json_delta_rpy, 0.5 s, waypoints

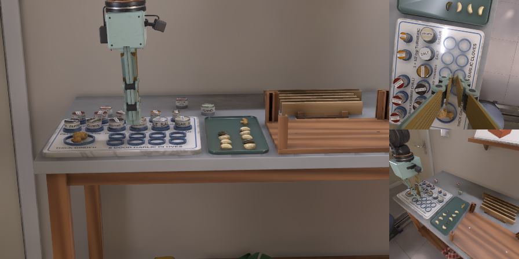R 401 -619 79, 1 -2 -100, -100 -2 -1, 12. Camera -1024 -741 472, 96 -1 -29, -2 -100 -1

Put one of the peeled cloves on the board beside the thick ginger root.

{"arm": {"position": {"x": -17.3, "y": 43.4, "z": -33.7}, "rotation": {"roll": 1.2, "pitch": 0.6, "yaw": 2.9}, "grip": 0.06}}
